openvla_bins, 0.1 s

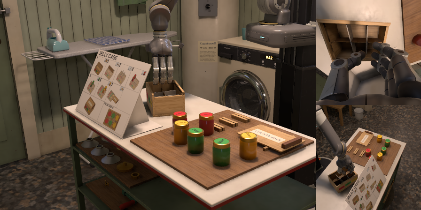R 16 -116 1723, 3 97 23, 15 23 -96, 15, tips 0 -20 176, 30 19 179, 0 19 179, -30 19 179. Base. Camera 610, -4 -94 -33

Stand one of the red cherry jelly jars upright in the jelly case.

128 128 128 128 128 128 172 128 110 126 128 154 122 128 147 127 128 156 123 128 128 128
